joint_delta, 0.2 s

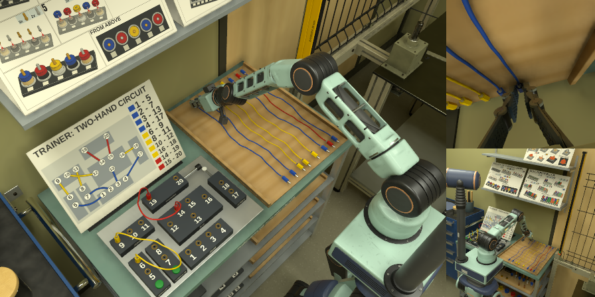R joints 7 67 8 73 32 -7 -37, 824 -30 31, 72 -3 -70, 4 100 0, 13. Torso joints 388. Base. Camera -26 697 1208, 42 -44 -80, -71 -71 1

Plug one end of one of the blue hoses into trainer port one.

R497482496514503506502487 B500500500
